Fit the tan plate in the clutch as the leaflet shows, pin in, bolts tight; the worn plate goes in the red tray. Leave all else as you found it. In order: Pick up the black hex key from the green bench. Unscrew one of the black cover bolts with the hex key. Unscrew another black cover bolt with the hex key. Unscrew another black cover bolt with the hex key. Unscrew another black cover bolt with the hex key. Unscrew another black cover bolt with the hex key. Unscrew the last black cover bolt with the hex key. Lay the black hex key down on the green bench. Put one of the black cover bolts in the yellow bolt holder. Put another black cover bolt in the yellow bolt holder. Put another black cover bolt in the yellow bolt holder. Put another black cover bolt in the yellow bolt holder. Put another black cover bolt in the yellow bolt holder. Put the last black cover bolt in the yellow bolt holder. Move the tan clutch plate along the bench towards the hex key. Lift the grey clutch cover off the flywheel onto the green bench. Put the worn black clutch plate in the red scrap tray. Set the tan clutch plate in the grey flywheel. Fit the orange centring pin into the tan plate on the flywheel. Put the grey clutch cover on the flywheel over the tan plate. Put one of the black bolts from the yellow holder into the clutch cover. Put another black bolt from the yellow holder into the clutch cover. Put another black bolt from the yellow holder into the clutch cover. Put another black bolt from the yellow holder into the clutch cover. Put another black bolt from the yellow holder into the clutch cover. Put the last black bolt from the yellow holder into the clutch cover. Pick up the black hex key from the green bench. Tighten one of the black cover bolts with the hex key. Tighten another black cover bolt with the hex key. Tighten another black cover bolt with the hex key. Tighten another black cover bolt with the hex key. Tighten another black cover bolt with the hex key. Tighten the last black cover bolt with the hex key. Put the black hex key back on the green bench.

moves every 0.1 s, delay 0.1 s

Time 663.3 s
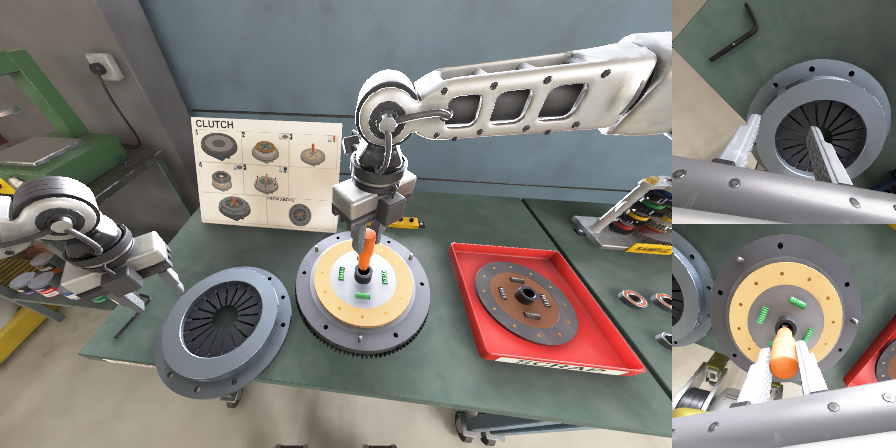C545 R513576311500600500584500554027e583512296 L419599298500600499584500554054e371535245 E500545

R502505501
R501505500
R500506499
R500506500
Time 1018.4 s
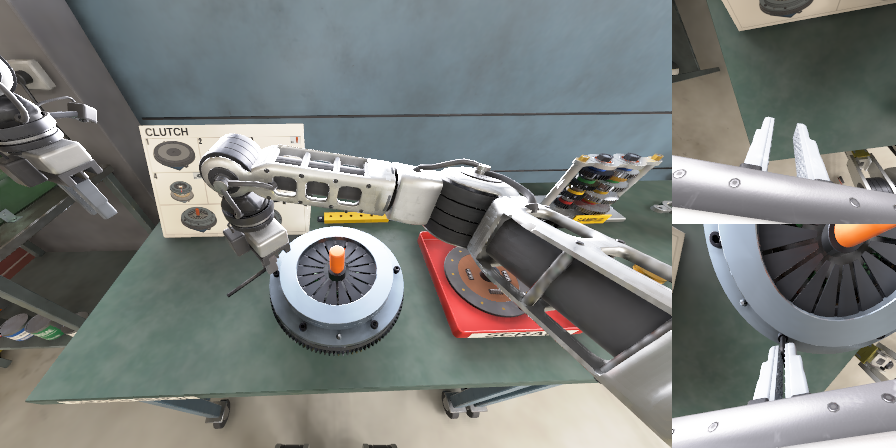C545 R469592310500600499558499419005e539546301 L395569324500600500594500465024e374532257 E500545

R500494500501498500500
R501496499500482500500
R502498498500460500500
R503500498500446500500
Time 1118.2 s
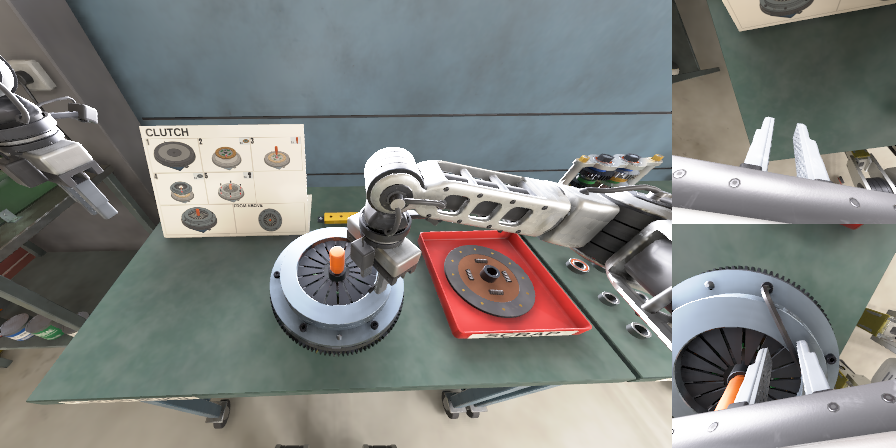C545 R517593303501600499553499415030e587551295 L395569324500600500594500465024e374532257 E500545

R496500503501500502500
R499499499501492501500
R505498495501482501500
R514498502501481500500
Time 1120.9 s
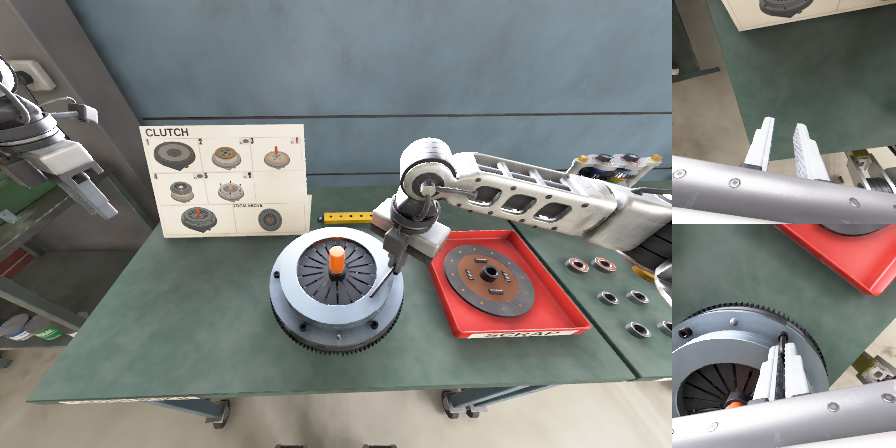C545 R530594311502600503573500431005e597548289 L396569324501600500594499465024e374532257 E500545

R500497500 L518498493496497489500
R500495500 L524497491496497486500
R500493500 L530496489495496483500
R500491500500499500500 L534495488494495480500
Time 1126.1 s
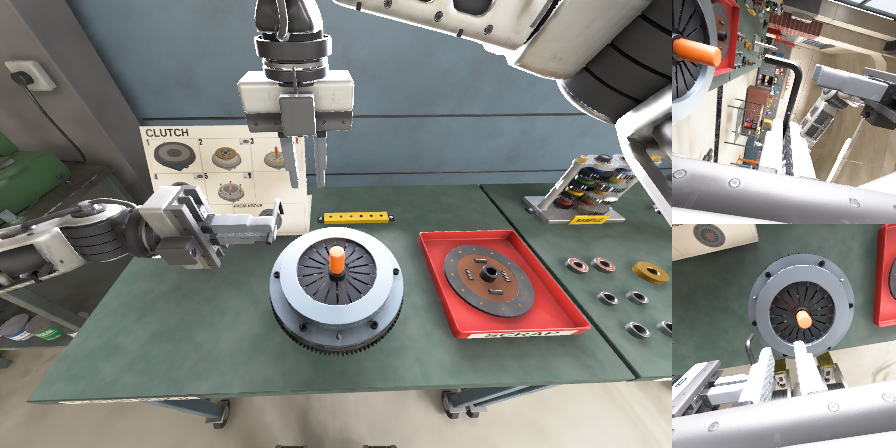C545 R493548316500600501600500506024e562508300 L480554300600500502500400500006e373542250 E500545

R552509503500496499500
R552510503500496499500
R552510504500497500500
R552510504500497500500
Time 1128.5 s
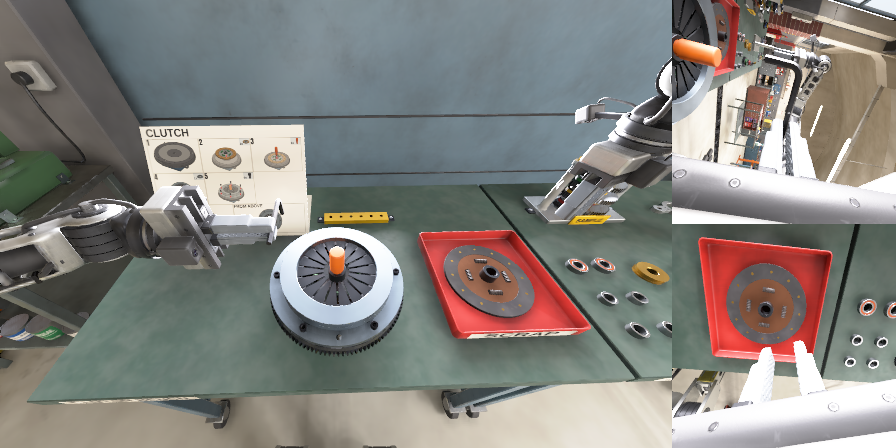C545 R605569322500600500594500534024e625529254 L480554300600500502500400500006e373543250 E500545

R499500500500500500500
B500500499
R500500500 B500500494
B500500487
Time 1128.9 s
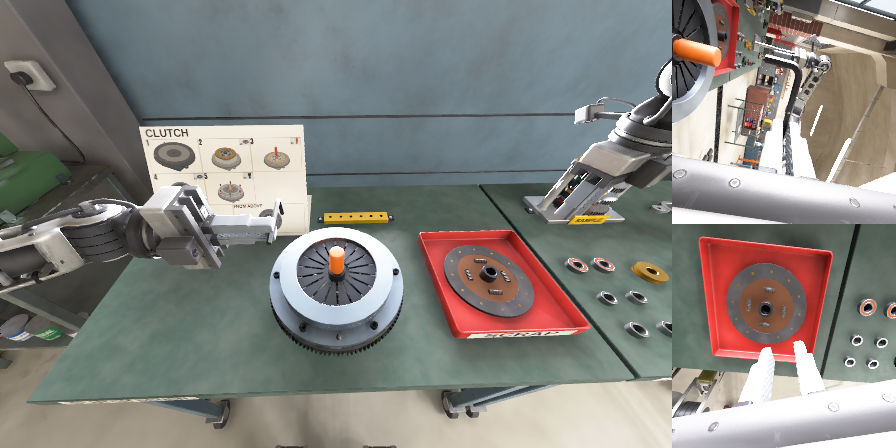C545 R605569322500600500594500534024e625529254 L480554300600500502500400500006e373543250 E500545

B500500480
B500500473
B500500466
R501500499 B500500460
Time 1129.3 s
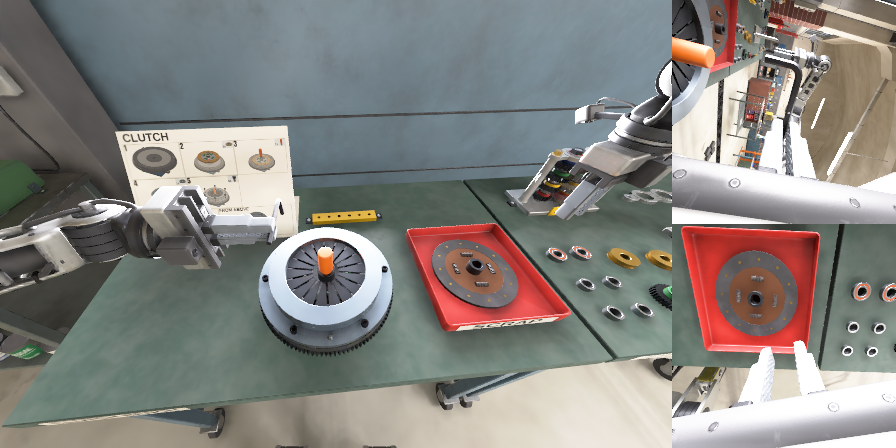C545 R605569322500600500594500534024e625529254 L480554300600500502500400500006e373543250 E500545

L501500500 B500500455
B500500449
B500500444
B500500439
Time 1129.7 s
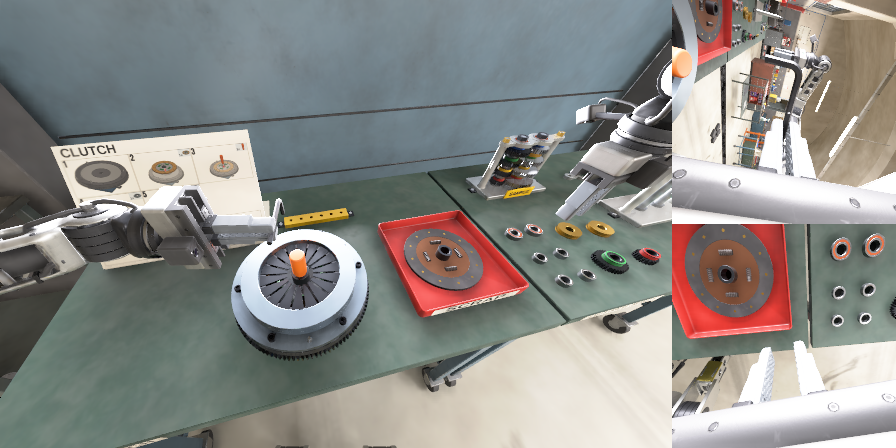C545 R605569322500600500594500534024e625529254 L480554300600500502500400500006e373543250 E500545

B500500434
B500500430
R501500499 B500500427
B500500424
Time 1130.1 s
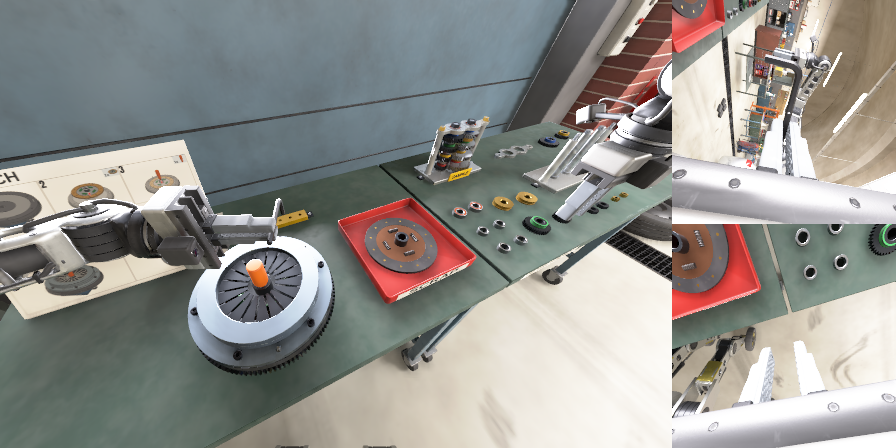C545 R605569322500600500594500534024e624529258 L480554300600500502500400500006e372543246 E500545

B500500421
B500500419
B500500418
B500500417
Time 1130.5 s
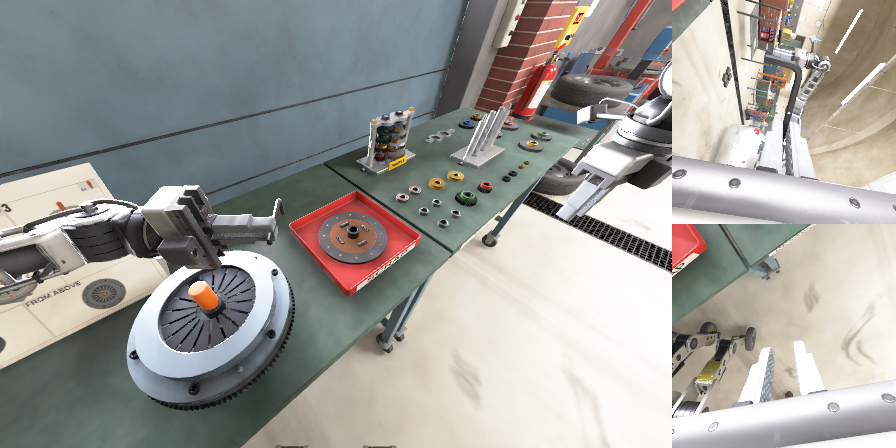C545 R606569321500600500594500534024e625529254 L480554300600500502500400500006e373543250 E500545

B500500416
B500500416
B500500418
L500500500 B500500420
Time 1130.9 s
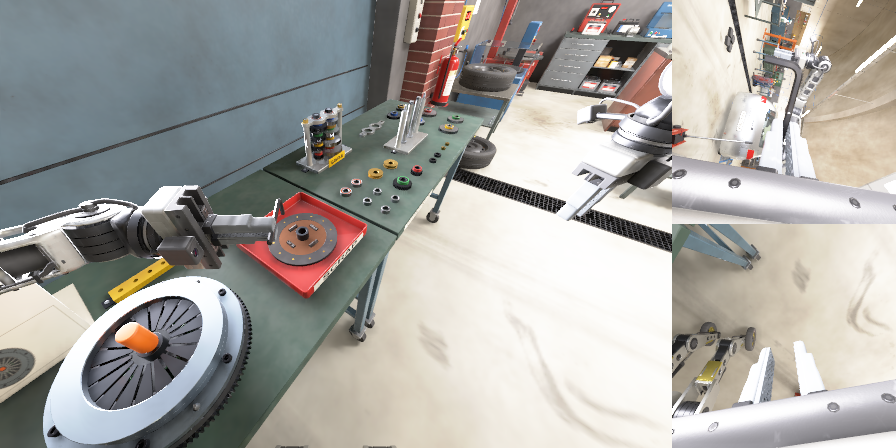C545 R606569321500600500594500534024e624529258 L480554300600500502500400500006e372543246 E500545

B500500421
B500500423
B500500427
B500500431
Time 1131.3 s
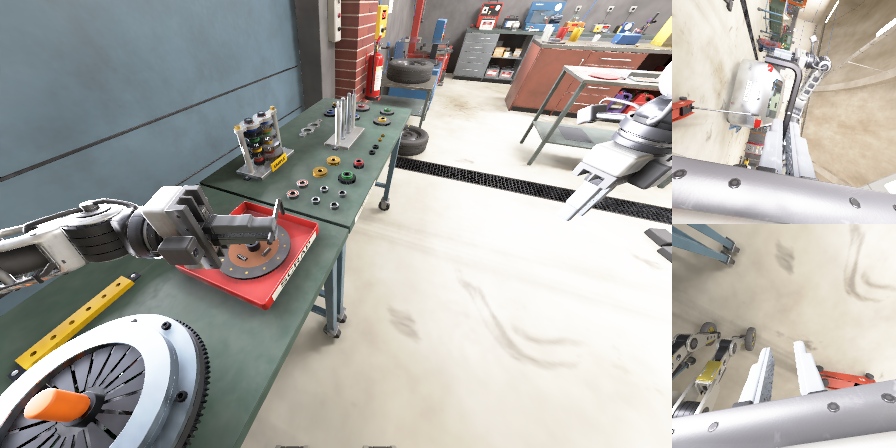C545 R606569321500600500594500534024e625529254 L480554300600500502500400500006e373543250 E500545

B500500435
B500500439
B500500444
R499500501 B500500449
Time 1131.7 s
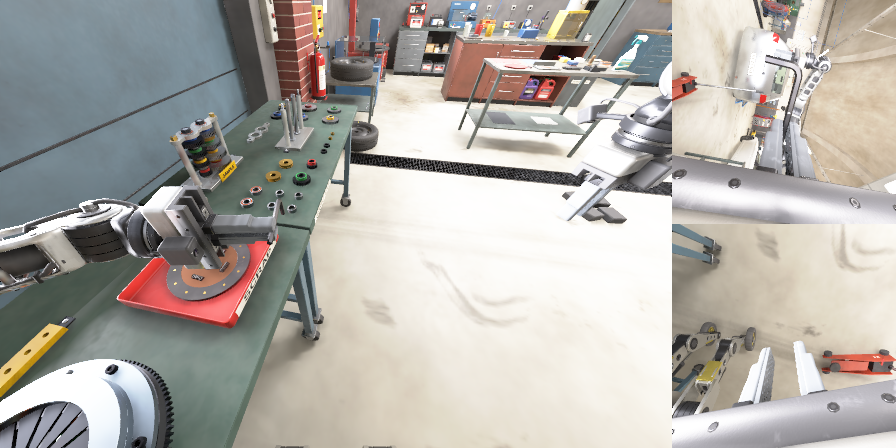C545 R606569321500600500594500534024e625529257 L480554300600500502500400500006e372543247 E500545

B500500454
B500500461
B500500467
L499500500 B500500474
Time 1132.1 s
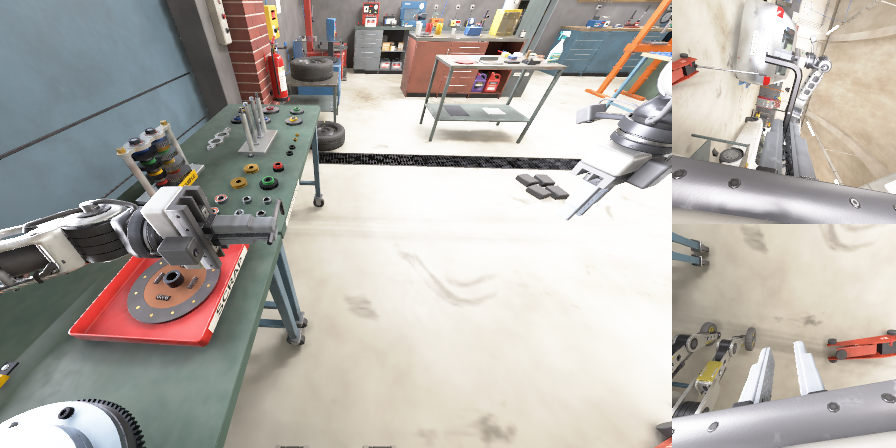C545 R605569322500600500594500534024e625529254 L480554300600500502500400500006e373543250 E500545

B500500480
B500500487
R499500501 B500500494
B506500499
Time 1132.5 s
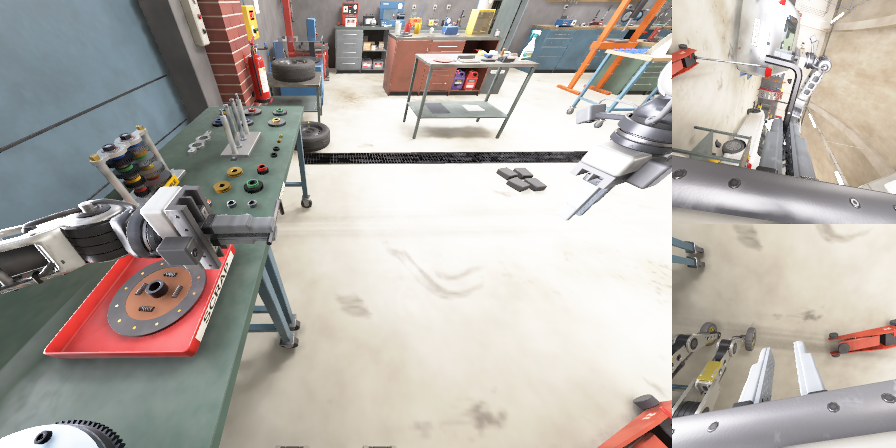C545 R605569322500600500594500534024e625529254 L480554300600500502500400500006e373543250 E500545

B518500500
B534500500
L500501503500500500500 B546500500
B553500500
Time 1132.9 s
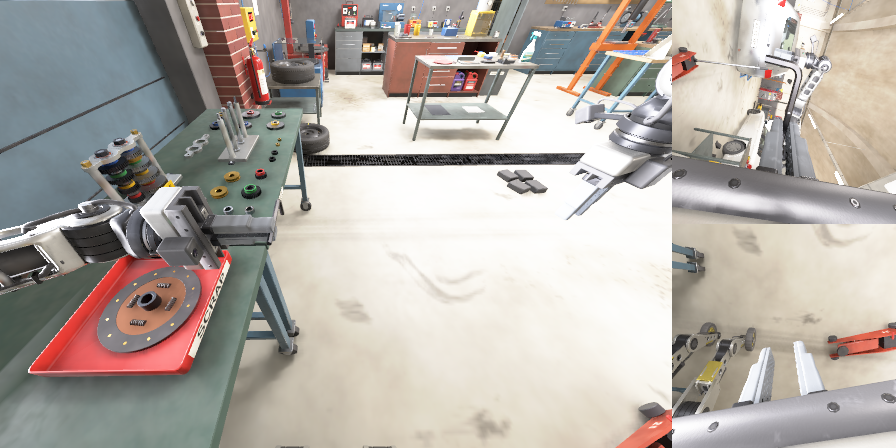C545 R605569322500600500594500534024e625529255 L480554300600500503500400500006e373543250 E500545

B553500500
B548500500
B537500500
B521500500
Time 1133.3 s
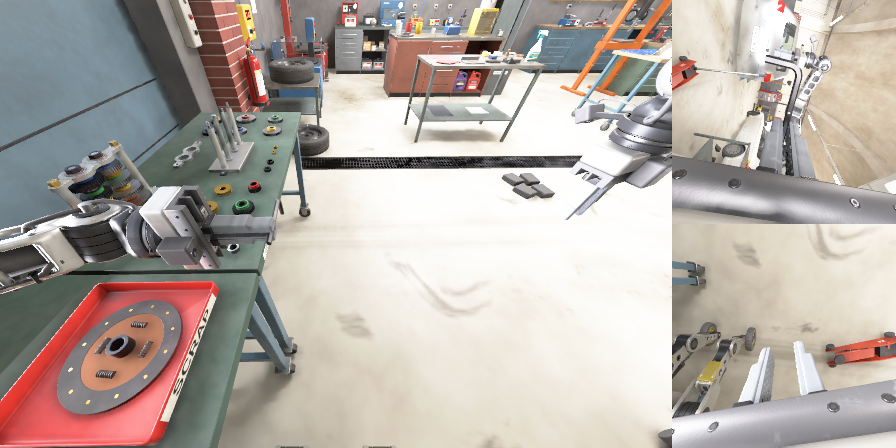C546 R605570322500600499594500534024e625529254 L480554300600500502500400500006e373542249 E500545

B506500503
B499500515
B498500532
R498500502 B499500548
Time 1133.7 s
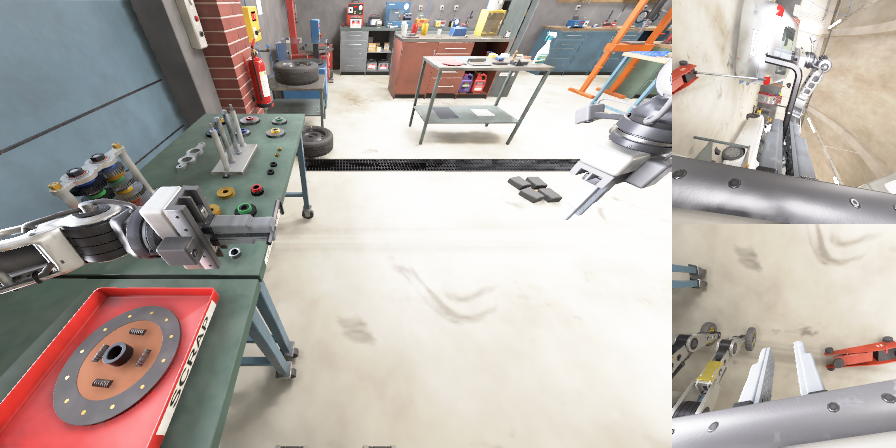C545 R605569322500600500594500534024e626529253 L480554300600500502500400500006e373543252 E500545

L498501501 B500500558
B501500560
B501500554
B500500541
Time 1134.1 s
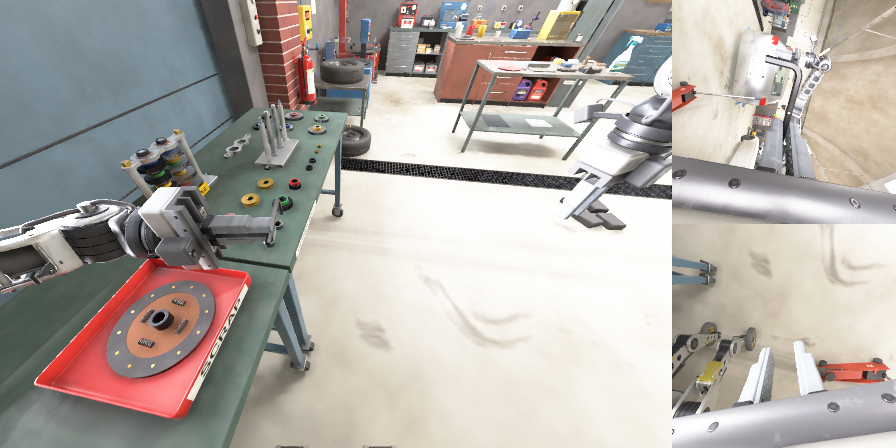C545 R605569322500600500594500534024e626529252 L479554300600500503500400500006e373542252 E500545

B500500524
R501500499 L501499499
R502500499 L502500500
hold
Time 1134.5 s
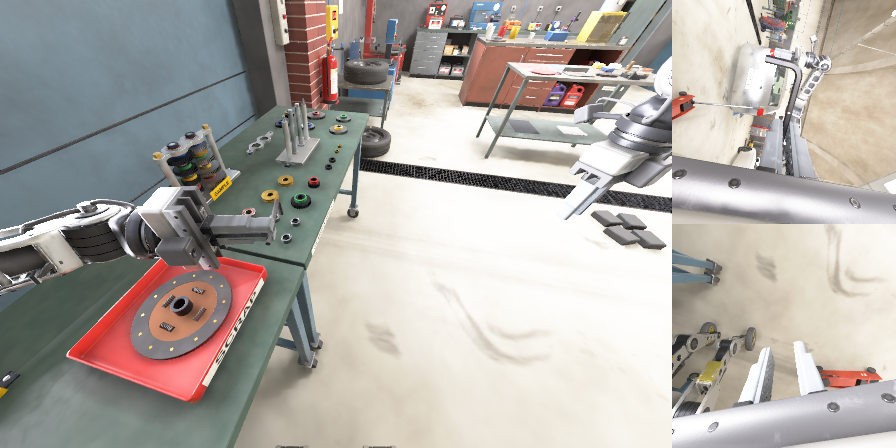C545 R605569322500600500594500534024e625529255 L479554300600500502500400500006e372542250 E500545

L500500500
R499500500
hold
hold
L490502500500503503500
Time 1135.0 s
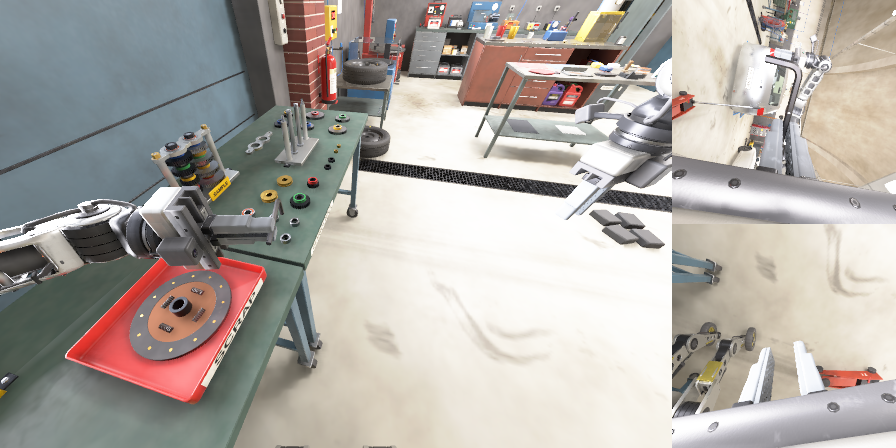C545 R605569322500600500594500534024e625529255 L479554300600500502500400500006e373543250 E500545

L477504500500507507500
L463506500501512512500
L451509501502515517500
L443511501503518519500
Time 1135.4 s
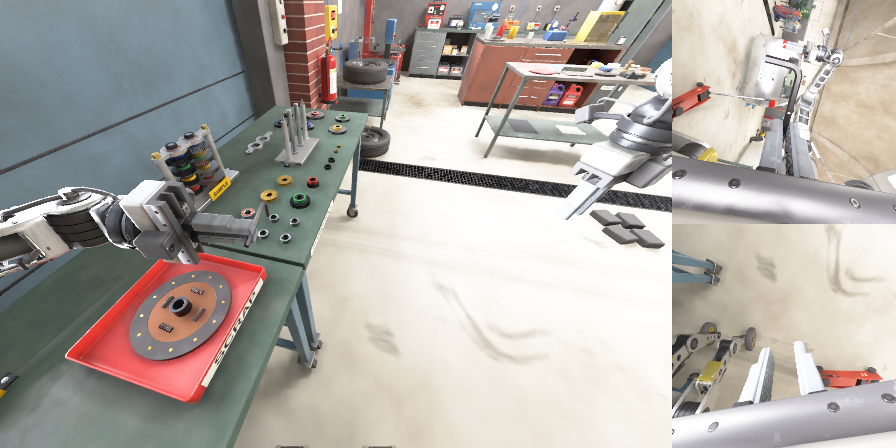C545 R605569322500600500594500534024e625529255 L467557300599513490513401498006e371538247 E500545

L438511501504519520500
L435511501506520520500
L434511502507520520500
L434510503509520520500
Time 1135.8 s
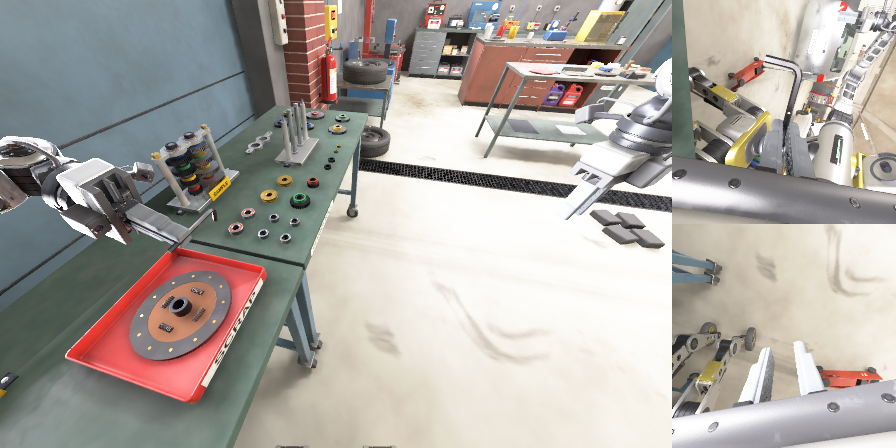C545 R605569322500600500594500534024e625529255 L440561301584543466539410483006e372537251 E500545

L436510503510520518500
L448510503509517514500e503496510
L460510502507513511500e502494508
L466510503507511509500e500488504
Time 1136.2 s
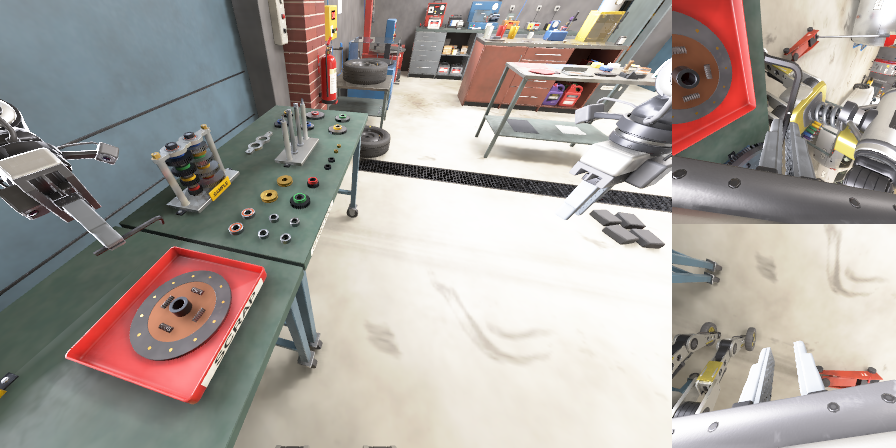C545 R605569322500600500594500534024e625529254 L417565302563564456552423463006e373536255 E500545

Re499500500 L465512503508511509500e500481502
Re499500500 L454519504510513510500e500483501
L444526506513516512500e501493499
L440530507515518513500e499500497
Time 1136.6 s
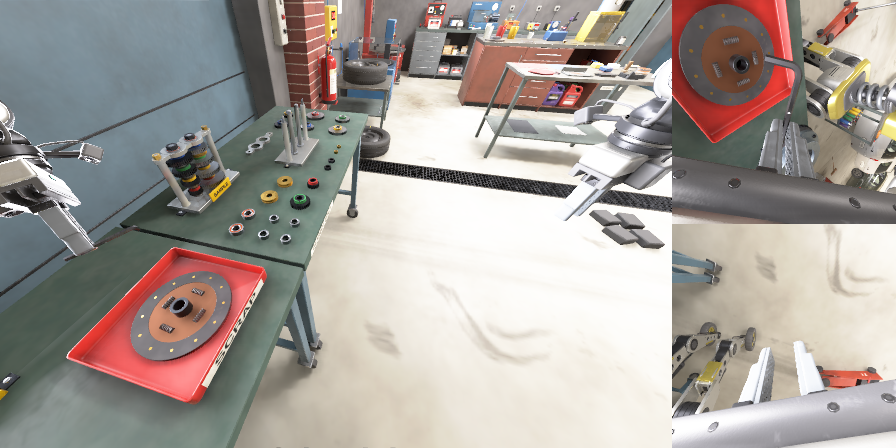C545 R605570322500600500594500534024e625530255 L396574304542579455553439442006e374531256 E500545

L440530507515518512500e498502494
L440530508516517510500
L440531508517517509500
L441530509518518509500
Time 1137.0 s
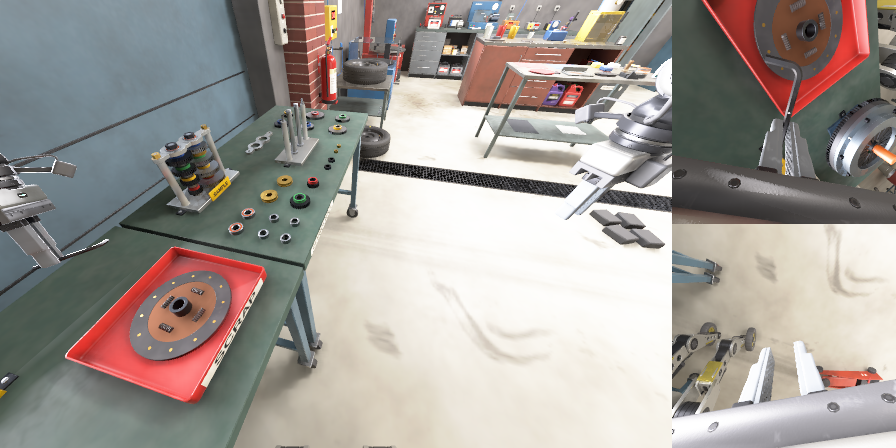C545 R605569322500600500594500534024e625530255 L370586307518593468543463417006e373531253 E500545

L442530510519518508500
L444531510519517506500
L449535509517515504500
L464545507512511503500
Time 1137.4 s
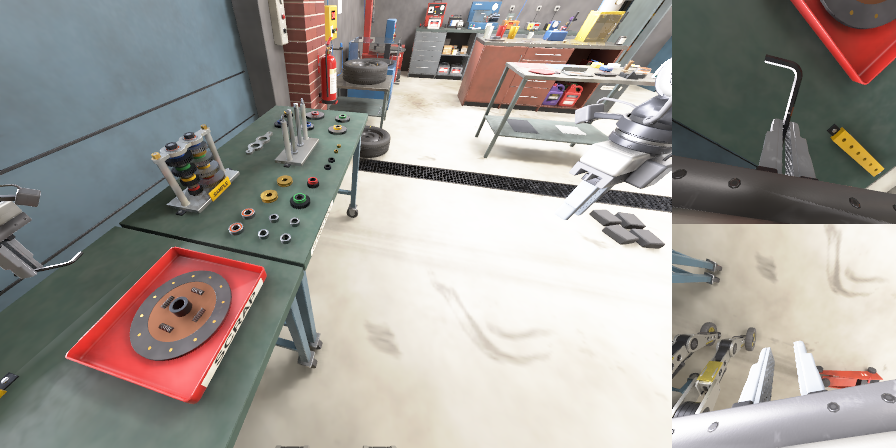C545 R605569322500600500594500534024e625530255 L348597310504599488524488404006e372533250 E500545

L481551505507506502500
L493546503
L499536501
L501525500501500500500
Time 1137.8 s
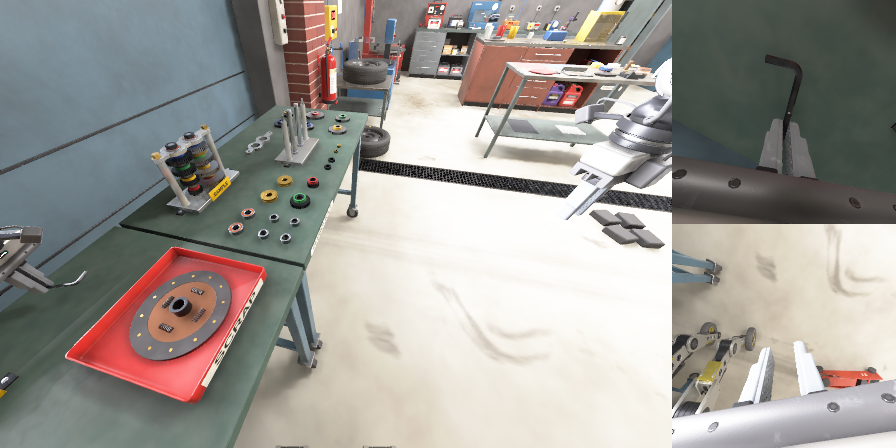C545 R605569322500600500594500534024e625530255 L337619312500600499514499401006e374540256 E500545

L500515500
L500506500
hold
hold
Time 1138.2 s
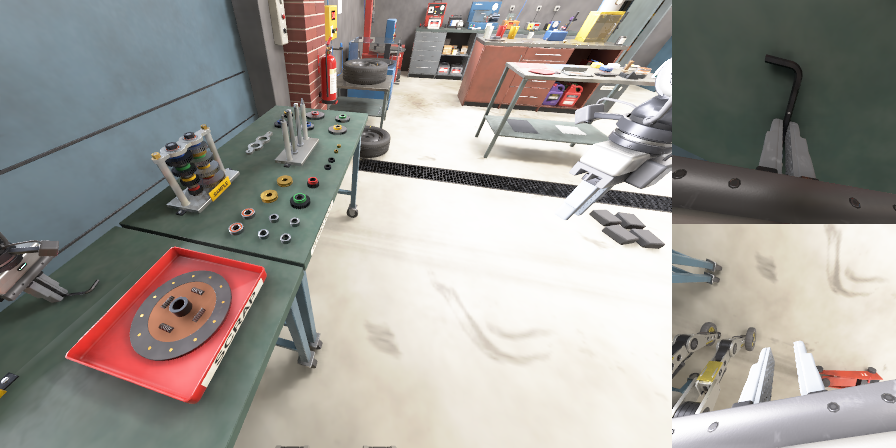C545 R605569322500600500594500534024e625530255 L337624312500600500514500401006e375542257 E500545

L500500500500500500531
hold
hold
hold
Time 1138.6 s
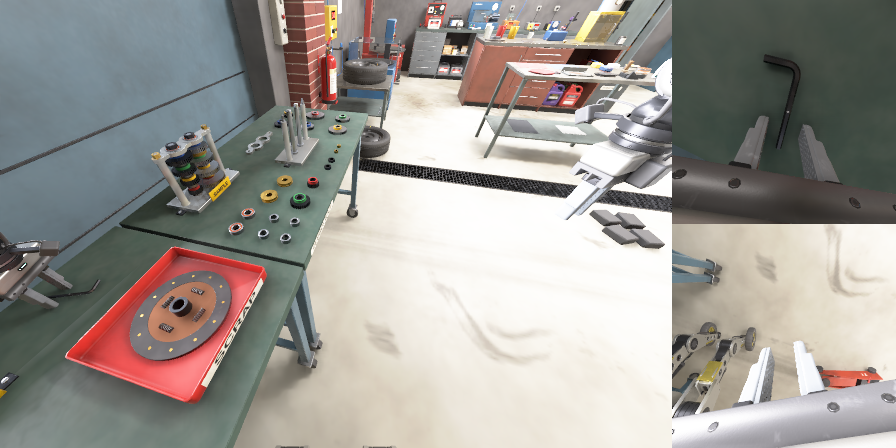C545 R605569322500600500594500534024e625530255 L337624312500600500514500401037e375542257 E500545

hold
L500493500
L500483500
L501470501
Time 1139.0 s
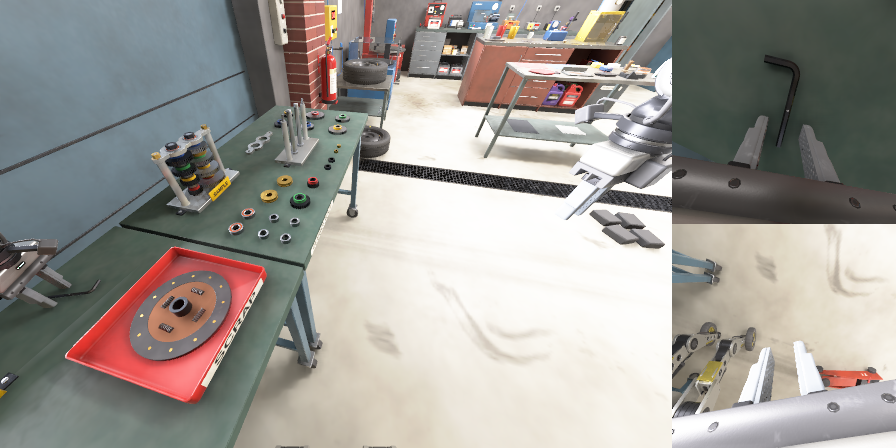C545 R605569322500600500594500534024e625530255 L337622312500600500514500401037e375542256 E500545

L501459502
L503452504
L507450509
L512452515e500486503
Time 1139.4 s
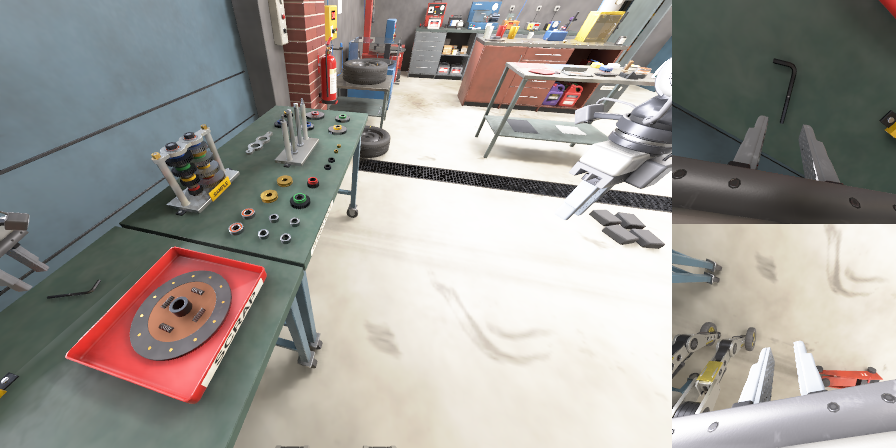C545 R605569322500600500594500534024e625530255 L339604314500600500514500401037e372536252 E500545

L516455520
L519458524
L521460527
L521461528
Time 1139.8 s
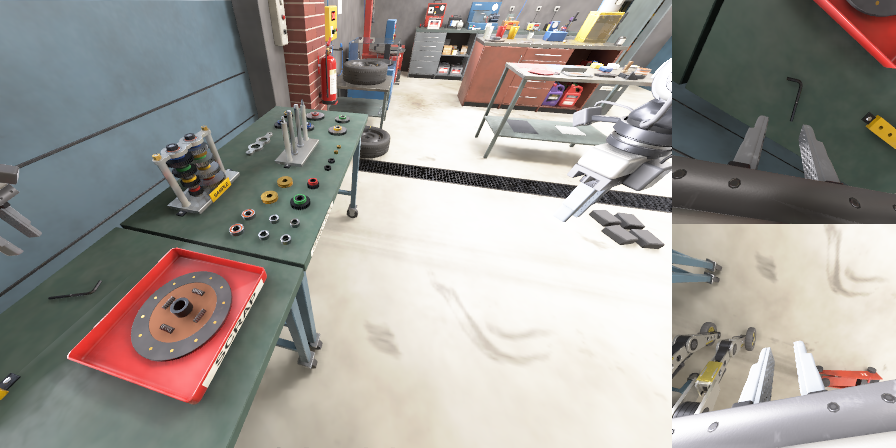C545 R605570322500600500594500534024e625530255 L347583324500600500514500401037e374530258 E500545

L520463526
L517469522
L513478516
L507488509
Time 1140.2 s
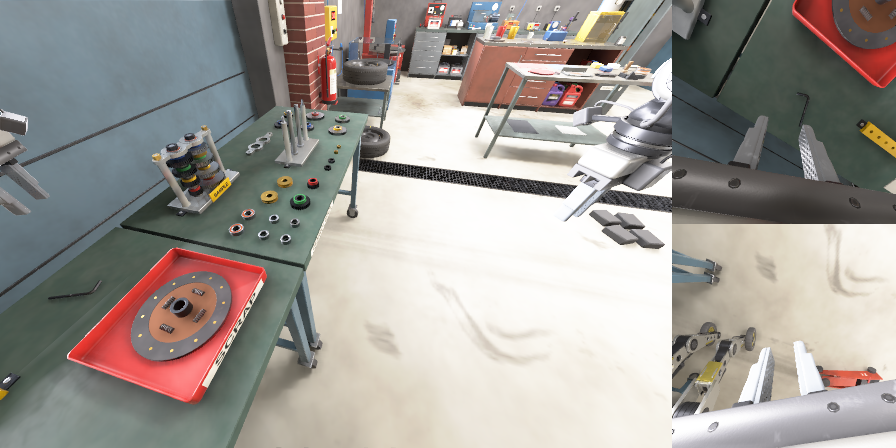C545 R605570322500600500594500534024e625530255 L355569334500600500514500401037e379526267 E500545

L502495503
L500499501
hold
L500501500
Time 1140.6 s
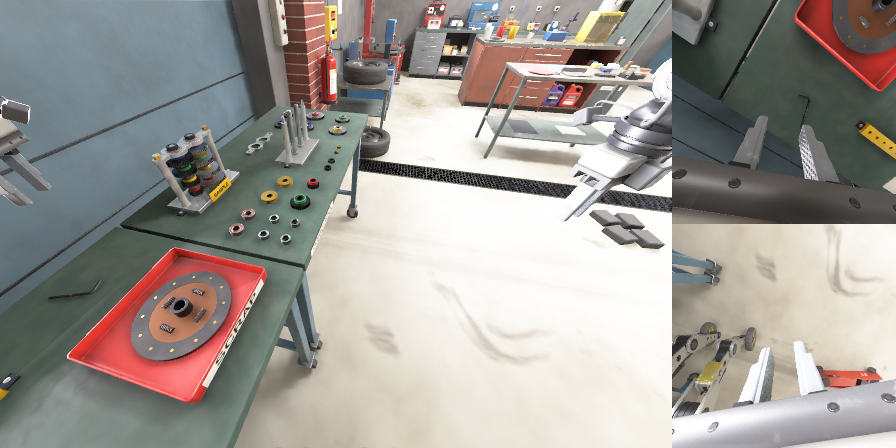C545 R605570322500600500594500534024e625530255 L355568335500600500514500401037e380525268 E500545

hold
hold
hold
hold
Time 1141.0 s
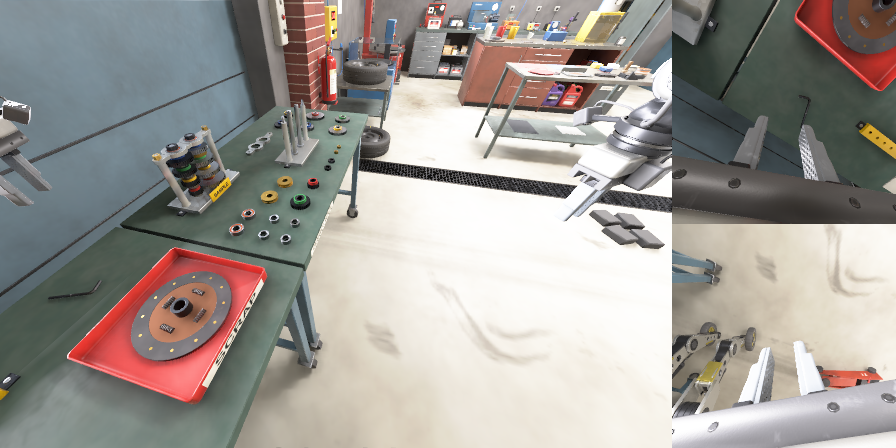C545 R605570322500600500594500534024e625530255 L355568335500600500514500401037e380526268 E500545

hold
hold
hold
hold
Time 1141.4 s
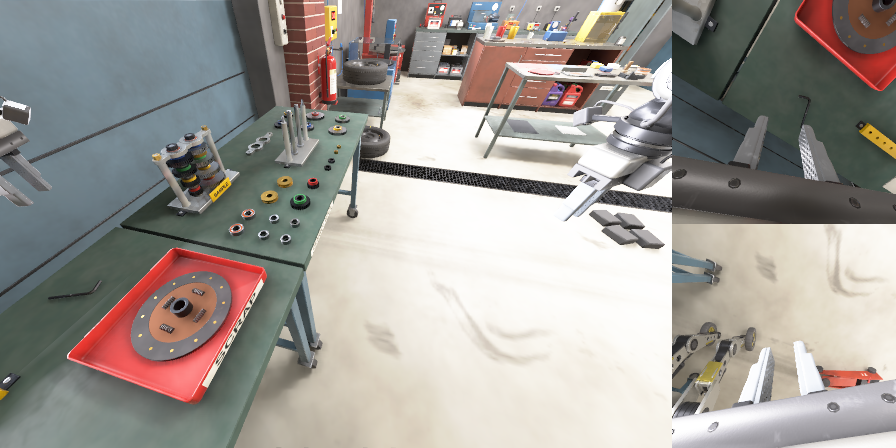C545 R605570322500600500594500534024e625530255 L355568335500600500514500401037e379526268 E500545

done
